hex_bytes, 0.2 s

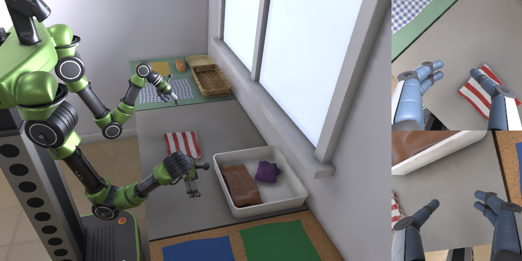R -5 868 799, 26 96 13, -2 14 -99, 66, tips 0 -42 145, 12 41 146, -12 40 146. L -133 803 1339, 28 89 36, 79 0 -61, 49, tips 0 34 145, 12 -33 147, -12 -33 147. Base. Camera 975, 0 60 80, 100 1 0

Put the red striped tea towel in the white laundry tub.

8018048018008008007A78008008008008008008008008007FE8047FE8008008009B48008008008008008008008008008007FA7FF
